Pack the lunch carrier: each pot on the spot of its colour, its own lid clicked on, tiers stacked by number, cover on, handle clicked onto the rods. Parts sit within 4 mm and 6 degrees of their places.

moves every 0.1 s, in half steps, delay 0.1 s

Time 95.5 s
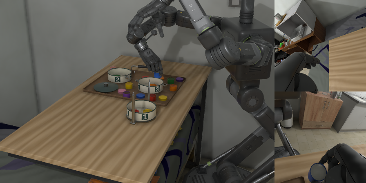C524 R528658667529595514544500410023t515520624i515571625m506545563r490543556l478542551e545600742 L510584572500600500600500508096t515512623i521394624m504394625r487393622l472396602e579594548

R478482461500566500500e511476519
R476484460500566500500e508468513
R476488460500566500500e512462508
R478492461499566502500e512454501
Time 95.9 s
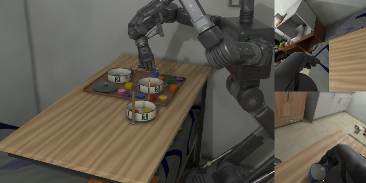C524 R523655658532595500500500400023t515520624i515571625m506545563r490543556l478542551e547596745 L510583573500600500600500508096t515512623i521394624m504394625r487393622l472396602e579593548

R478496461499566502500e511448491
R479496459500566500500e509448479
R482502459500566500500e511434459
R483504457500566500500e517410427
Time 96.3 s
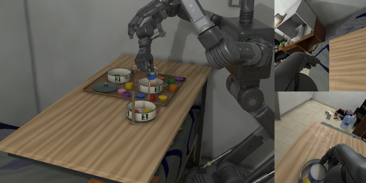C524 R518654649528595486455500410023t515520624i515571625m506545563r490543556l478542551e549586744 L510583572500600500600500508096t515512623i521394624m504394625r487393622l472396602e579593548

R484504463502562501500e526400404
R487504469500554500500
R489504476499548502500
R491504484500540500500e543434389
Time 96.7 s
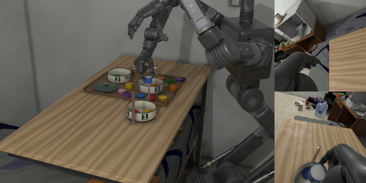C524 R514655642521595478426501433023t515520624i515571625m506545563r490543556l478542551e554568727 L510584572500600500600500508096t515512623i521394624m504394625r487393622l472396602e579594548

R494500491500530500500e523472436
R496502495500522500500e507494471
R496502495499520502500
R497502493499518502500
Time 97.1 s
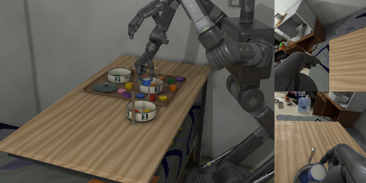C524 R512657638515595473411501455023t515520624i515571625m506545563r490543556l478542551e560560712 L510584572500600500600500508096t515512623i521394624m504394625r487393622l472396602e578594548

R498500492500518500500
R497500493500518500500
R498502492500520500500e486518507
R496510485499532502500e473536508
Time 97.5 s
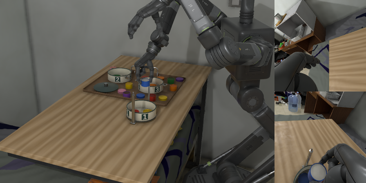C524 R511657637511595472407501464023t515520624i515571625m506545563r490543556l478542551e559561711 L510584572500600500600500508096t515512623i521394624m504394625r487393622l472396602e578593548

R490522479499544502500e464554493
R486552471500536500500e450584488
R485582468e442614490
R490602479500504500500e442634507
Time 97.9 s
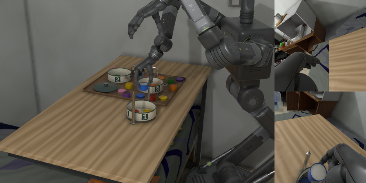C524 R509661633504595469401500487023t515520624i515571625m506545563r490543556l478542551e552571711 L510583572500600500600500508096t515512623i521394624m504394625r487393622l472396602e578593548

R497602493e455634520 Le500498500
R503582502e469614520
R502556504e484582521
R503528502
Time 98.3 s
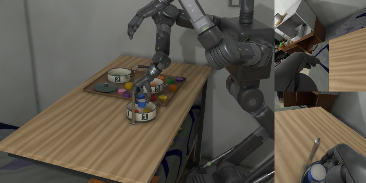C524 R507682629503595470400501491023t515520624i515571625m506545563r490543556l478542551e543596714 L510584572500600500600500508096t515512623i521394624m504394625r487393622l472396602e579593548

hold
R502498501
hold
hold
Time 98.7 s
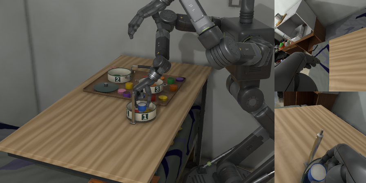C524 R507686629503595470400500491023t515520624i515571625m506545563r490543556l478542551e542602715 L510583572500600500600500508096t515512623i521394624m504394625r487393622l472396602e579593548

R501508503498500499500
R501518503498500496500e497530508
R502532504e496552509
R502538504e497560508
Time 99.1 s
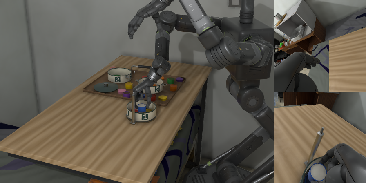C524 R507688629504595469400501491023t515520624i515571625m506545563r490543556l478542551e541605715 L510584572500600500600500508096t515512623i521394624m504394625r487393622l472396602e579593548

R502540504e499556509
R501532503e501544503
R502522501e502530501
R502514501
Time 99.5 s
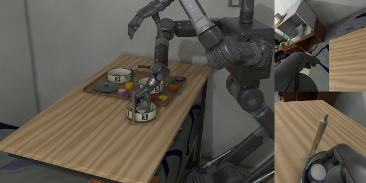C524 R507696630505595469400502491023t515520624i515571625m506545563r490543556l478542551e541615717 L510584572500600500600500508096t515512623i521394624m504394625r487393622l472396602e579593548

R502508501
hold
R503502502
hold
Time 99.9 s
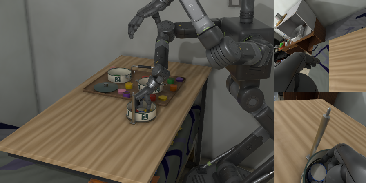C524 R507698629504595469400502491023t515520624i515571625m506545563r490543556l478542551e541617717 L510583572500600500600500508096t515512623i521394624m504394625r487393622l472396602e579593548

hold
R503500502t500507499i501492499
Rt500501500i500500501
Rt500499500i500501500
Rt500499500i500501500
R502498501t500498500i500502499
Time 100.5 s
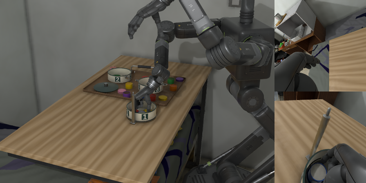C524 R507698629504595469400502491024t515519624i515573626m506545563r490543556l478542551e541617717 L510584572500600500600500508096t515512623i521394624m504394625r487393622l472396602e579593548

R501494503t500497500i500502500
R499480504t500492500i500509500m500499504r500498503l500499503
R496466509t500492500i500510500m500499506r500499503
R482450524m500500506r500498507l501498506
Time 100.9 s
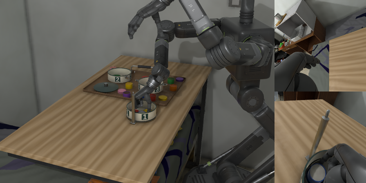C524 R507697630505595469400502491031t515515624i515577626m506544564r490543557l478541552e541617718 L510584572500600500600500508096t515512623i521394624m504394625r487393622l472396602e579593548

R464442543500498500500m500500506e500454536
R449450562500496500500m500500505r500500503l500500503e502458547
R439464577500494500500m500500504r500500502l500500502e507464558
R444478590499494502500m500500502r500500502e510478564
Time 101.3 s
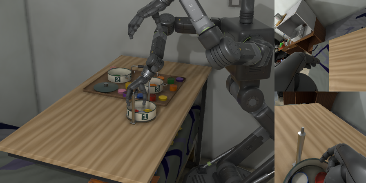C524 R499687639505595469401502489040t515509624i515584625m506544572r490541564l478540558e541609725 L510584572500600500600500508096t515512623i521394624m504394625r487393622l472396602e579593548

R459484600499494502500e515482575
R484492607500496500500l501500501e519490583
R504494609500496500500e526488587
R524500605500496500500e534490593
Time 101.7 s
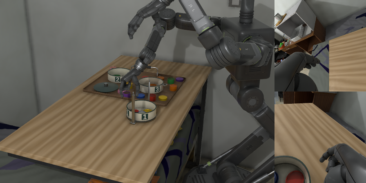C524 R492684659506595469401501486040t515509624i515584625m506544574r490541565l479539559e544605740 L510584572500600500600500508096t515512623i521394624m504394625r487393622l472396602e579593548

R535502603501496503500e540496592
R543506601502496501500e545500590
R546508600500496500500e552498588
R545514595500496500500e553500579
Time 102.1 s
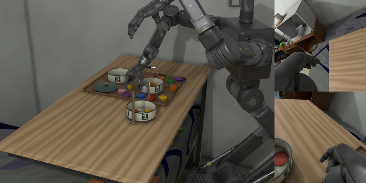C524 R497685677505595469401500483040t515509624i515584625m506544574r490541566l479539559e552604759 L510583572500600500600500508096t515512623i521394624m504394625r487393622l472396602e579593548

R541518583500496500500e553514572
R530524559e539528550
R518526534e525530531
R509518516e509518511
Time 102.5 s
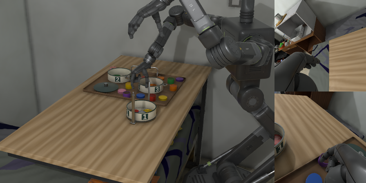C524 R506690694506595470402500481040t515509624i515584625m506544574r490541566l479539559e562607773 L510583573500600500600500508096t515512623i521394624m504394625r487393622l472396602e579593548

hold
hold
hold
hold
hold
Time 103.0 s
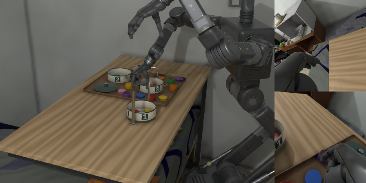C524 R506691695506595470402501481040t515509624i515584625m506544574r490541566l479539559e564609774 L510583573500600500600500508096t515512623i521394624m504394625r487393622l472396602e579593548

R502510501
R503524499499500502500
R503538499
R500544500
R500540500
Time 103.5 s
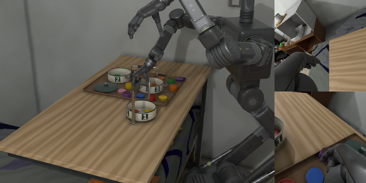C524 R506696695506595469402500481040t515509624i515584625m506544574r490541566l479539559e563613774 L510583573500600500600500508096t515512623i521394624m504394625r487393622l472396602e579593548

R503532499
R503516499
hold
R502504501
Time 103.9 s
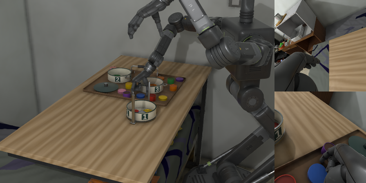C524 R506702695506595469402500481040t515509624i515584625m506544574r490541566l479539559e563617773 L510583573500600500600500508096t515512623i521394624m504394625r487393622l472396602e579593548

hold
hold
Rt500506500i500494500
Rt500512500i500489500
Ri500488500
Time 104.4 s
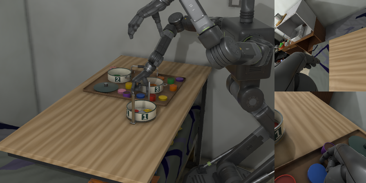C524 R506702695506595469402500481040t515509624i515584625m506544574r490541566l479539559e562617773 L510583573500600500600500508096t515512623i521394624m504394625r487393622l472396602e579593548

Rt500511500i500488500
R503504502t499499500i500499500
Rt499505499i500493498m500500499l500500499
Rt500512498i502487497m500500497r500500497l500500497
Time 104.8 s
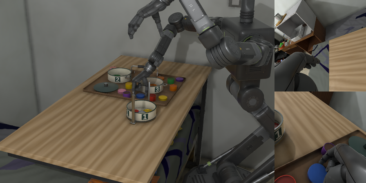C524 R506702695506595469402500481029t516515625i515575626m506544574r490541566l479539559e562617773 L510584573500600500600500508096t515512623i521394624m504394625r487393622l472396602e579593548

Rt500516497i502483496
R502494501m500500497r500500497l501500497
R499480497t500517498i502483497m500500497r500500497l501501498
R492460483m500500497l501501498e489470491
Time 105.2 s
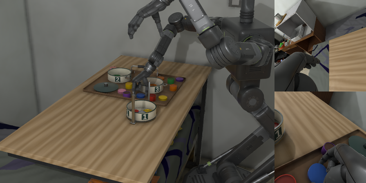C524 R506702695506595469402500481028t516516624i515574625m506544570r490541562l479539556e562617773 L510584573500600500600500508096t515512623i521394624m504394625r487393622l472396602e579593548

R483442460t501518497m500500497r500500497l500500498
R473442436500504500500
R463454418500508500500i501484496m500500497r500501497l500500498
R458466407500510500500e447490421
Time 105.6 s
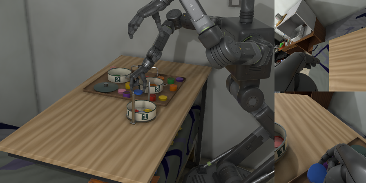C524 R502692686506595469402500483028t516516624i516573625m506544567r490541559l479540554e558611769 L510583573500600500600500508096t515512623i521394624m504394625r487393622l472396602e579593548

R457472402500510500500m500500497r500501498l500501498e446492408
R461474400500510500500e451494405
R471478399500510500500m500501498r499501499l500501499e460500408
R486480399501510503500e466504407
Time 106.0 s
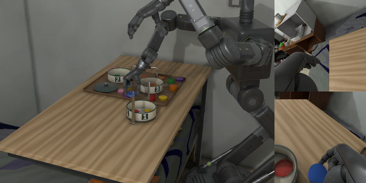C524 R493687666504595469401501489028t516516624i515573625m506544563r490542557l478541551e548610752 L510584572500600500600500508096t515512623i521394624m504394625r487393622l472396602e579593548

R502480396501510503500e471506406
R523486397499512502500e478506411
R543488406500514500500
R561496416500514500500
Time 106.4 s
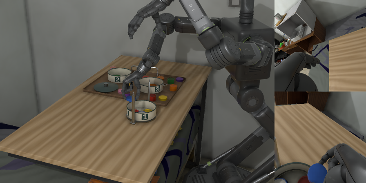C524 R495684645501595469400500497028t516516624i515573625m506545562r490542556l478541551e543610734 L510584572500600500600500508096t515512623i521394624m504394625r487393622l472396602e579593548

R566502426499512502500
R556514441499510502500e497516443
R536522464
R518522483
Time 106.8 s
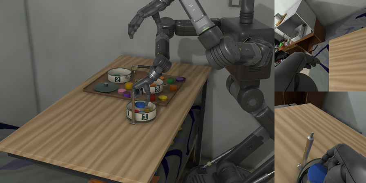C524 R505685632498595469400500505028t516516624i515573625m506545562r490542556l478541551e541613720 L510583572500600500600500508096t515512623i521394624m504394625r487393622l472396602e579593548

hold
hold
hold
hold
R502512501498500499500t502522496i502480495m500500501
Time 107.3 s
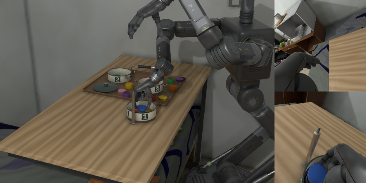C524 R507688629498595469400499505028t516516624i515573625m506545562r490542556l478541551e541615717 L510584572500600500600500508096t515512623i521394624m504394625r487393622l472396602e579593548

R502524501497500498500t503533491i504469490
R502530501t504537489i505466488
R502524501t504539488i506464487
R502522501r500501499
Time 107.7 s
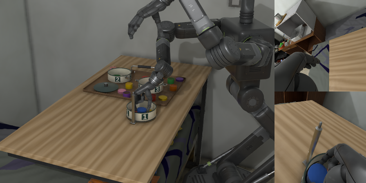C524 R507692629499595468400501505027t516517624i518573625m506545563r490542556l478541551e541618717 L510584572500600500600500508096t515512623i521394624m504394625r487393622l472396602e579593548

R503522502m500500499
R503522502t502531491i505471491l500501499e502510494
R503520502t500524495i504478495
R503520502t499528493i504474493
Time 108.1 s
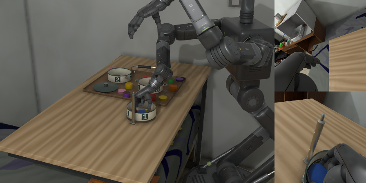C524 R507696629499594467400500505027t518517624i514573625m506545563r490543556l478542551e542621717 L510583572500600500600500508096t515512623i521394624m504394625r487393622l472396602e579593548

Rt499531492i505471491
Rt500534490i506467488
Rt500537488i506464486l500500501
hold
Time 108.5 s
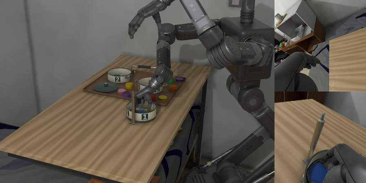C524 R507696629498594467400500505027t518517624i519573625m506545562r490543556l478542550e542621716 L511583572500600500600500508096t515512623i521394624m504394625r487393622l472396602e579593548

Rt501537489
R504512505t501525495i500475493
R504502505t500506499i501494499
R505492503t500499500i502500500
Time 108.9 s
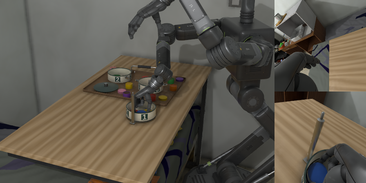C524 R507696629498594467400500505027t517517624i518573625m506545562r490543556l477542551e542621717 L510584572500600500600500508096t515512623i521394624m504394625r487393622l472396602e579593548

R504492501t500499500i503501500
R504490501t500498500i502501500
R504486501t500498500i501501500
R503478502t500496500i501503500
